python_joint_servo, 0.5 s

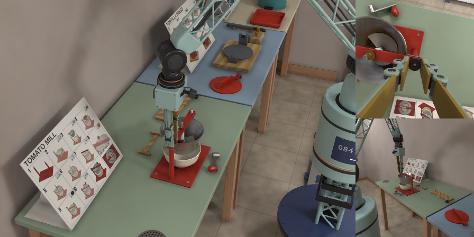R joints 52 39 99 -1 42 -145, 519 -625 207, 0 -1 -100, 100 7 0, 28. Torso joints 121. Base. Camera 1757 -106 1270, -75 -30 -59, -37 93 0
arm.servo_j([0.903, 0.681, 1.730, -0.011, 0.725, -2.538])
arm.gripper.move(0.028)
torso.move(0.121)
base.move(0.000, 0.000, 0.000)

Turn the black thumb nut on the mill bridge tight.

arm.servo_j([0.904, 0.683, 1.727, -0.008, 0.731, -1.727])
arm.gripper.move(0.017)
